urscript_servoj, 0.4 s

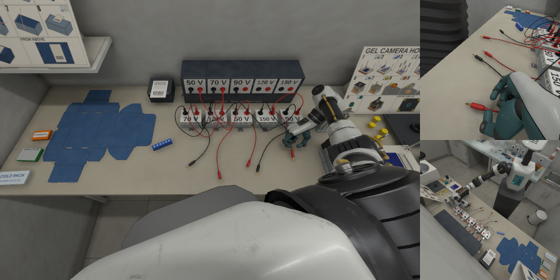R joints 15 47 53 82 -107 -86, 257 -488 28, -44 16 -89, 34 94 0, 10, tips 17 29 106, 18 65 108, 7 43 74, -10 40 66, -22 39 60. Torso joints 428. Base. Head -20 60. Camera 54 -29 713, 46 -17 -87, -34 -94 0
servoj([0.2558, 0.8259, 0.9256, 1.4260, -1.8675, -1.4935])
rq_move(228)
set_thumb([0.017, 0.029, 0.106])
set_index([0.018, 0.065, 0.108])
set_middle([0.007, 0.043, 0.074])
set_ring([-0.010, 0.040, 0.066])
set_little([-0.022, 0.039, 0.060])
set_torso([0.428])
set_base([0.000, 0.000, 0.0000])
set_head([-0.3501, 1.0507])

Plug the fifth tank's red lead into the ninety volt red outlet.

servoj([0.0466, 0.8774, 1.1039, 1.5496, -1.7021, -1.5049])
rq_move(226)
set_thumb([0.017, 0.028, 0.106])
set_ring([-0.010, 0.040, 0.065])
set_little([-0.021, 0.039, 0.060])
